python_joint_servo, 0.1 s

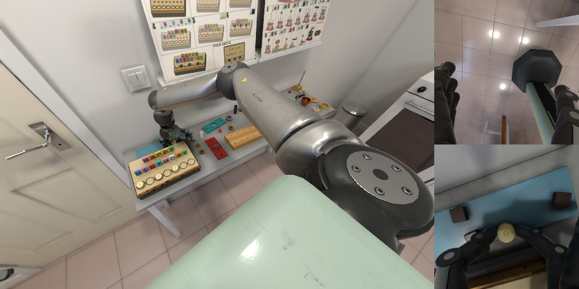R joints 89 21 -115 68 -60 -6 -110, 685 -193 25, 25 -9 -96, -36 -93 0, 23, tips 0 -22 145, 23 96 135, 0 19 146, -23 99 132. L joints -9 122 16 134 -70 26 -124, 368 366 260, 0 0 -100, 0 -100 0, 126, tips 0 76 145, 23 -74 147, 0 -74 147, -23 -74 147. Torso joints 739. Base. Head -37 51. Camera 115 -45 660, 50 -39 -77, -61 -80 0
right.servo_j([1.557, 0.363, -2.008, 1.185, -1.053, -0.108, -1.913])
right.gripper.move(0.023)
right.move_thumb(0.000, -0.022, 0.145)
right.move_index(0.023, 0.096, 0.135)
right.move_middle(0.000, 0.019, 0.146)
right.move_ring(-0.023, 0.099, 0.132)
left.servo_j([-0.163, 2.136, 0.279, 2.339, -1.213, 0.445, -2.164])
left.gripper.move(0.126)
left.move_thumb(0.000, 0.076, 0.145)
left.move_index(0.023, -0.074, 0.147)
left.move_middle(0.000, -0.074, 0.147)
left.move_ring(-0.023, -0.074, 0.147)
torso.move(0.739)
base.move(0.000, 0.000, 0.000)
head.move(-0.651, 0.883)

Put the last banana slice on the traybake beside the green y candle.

right.servo_j([1.554, 0.360, -2.010, 1.181, -1.054, -0.107, -1.914])
right.gripper.move(0.008)
right.move_thumb(0.000, -0.021, 0.145)
right.move_index(0.023, 0.097, 0.133)
right.move_middle(0.000, 0.015, 0.146)
right.move_ring(-0.023, 0.095, 0.136)
left.servo_j([-0.163, 2.137, 0.279, 2.338, -1.213, 0.446, -2.164])
